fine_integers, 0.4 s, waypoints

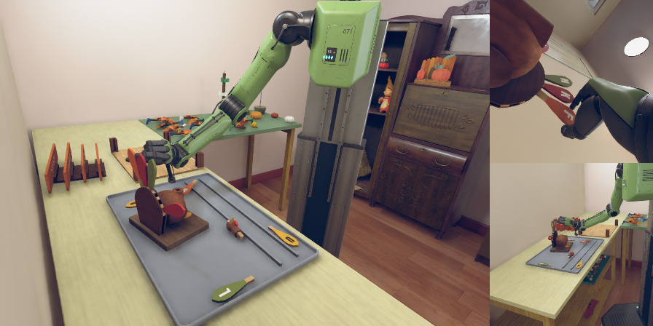R 547 -411 211, 93 -33 16, 22 85 48, 23, tips 15 20 124, 15 73 126, 7 43 75, -10 40 66. Base. Camera 1060 142 495, -85 -38 -37, -43 90 6
54660,-41072,21118,5833,12894,1452,2252,1516,2037,12426,1503,7264,12556,652,4314,7453,-996,4030,6587,0,0,0

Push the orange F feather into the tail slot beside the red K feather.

54946,-41171,21082,5785,12580,1330,256,1496,3151,12268,1587,6180,12347,654,4314,7253,-996,4030,6487,-3,0,2
